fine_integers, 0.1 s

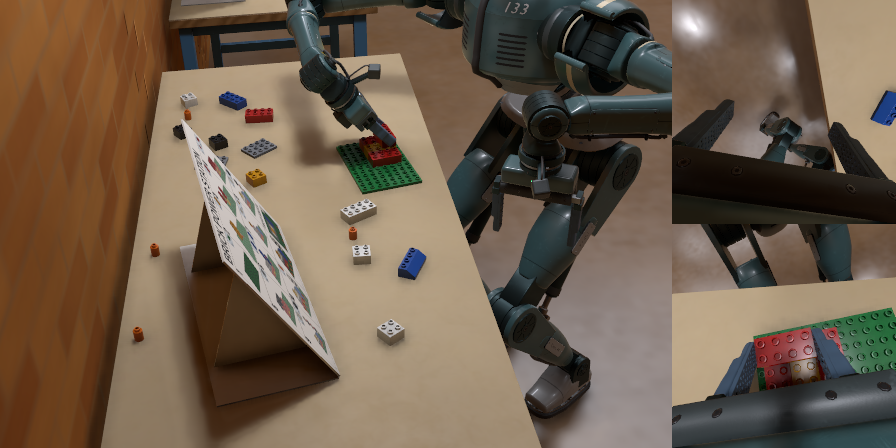R 279 -143 50, -62 20 -76, 32 95 0, 62. L 370 379 128, 0 1 -100, 51 -86 0, 110. Base. Camera 1271 1176 977, -45 -69 -58, -82 57 -4
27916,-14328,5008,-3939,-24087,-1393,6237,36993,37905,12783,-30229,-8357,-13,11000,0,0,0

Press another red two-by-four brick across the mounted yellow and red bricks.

27483,-14249,3306,-3959,-24190,-1472,5247,37049,37885,12752,-30222,-8355,6,11000,-28,7,0
